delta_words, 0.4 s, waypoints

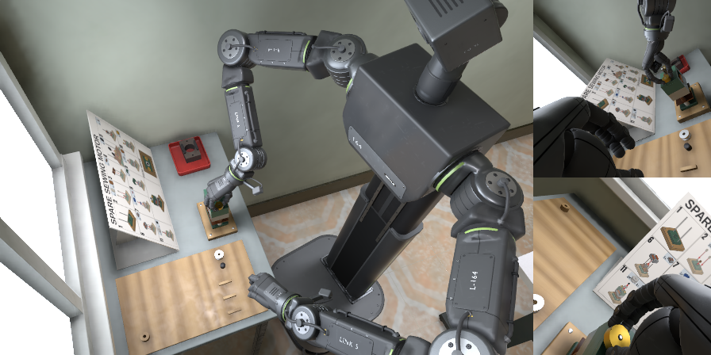R -59 1068 603, 0 100 -1, -92 0 -39, 15, tips 9 26 104, 21 52 105, 6 56 105, -8 34 49, -18 33 44. L 62 963 317, -21 96 20, 69 29 -66, 19, tips 13 -23 105, 20 -55 106, 6 -55 105, -8 -34 55, -18 -33 50. Base. Camera 1220, 6 83 55, 100 -8 0

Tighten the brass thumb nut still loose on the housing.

R left 1 away 2 cw 12 close 15t509520493i498493498m499487495r500501499l500501499 L left 1 tipaway 0 open 1t500501500i500500500m500500500l500500500 B500500500
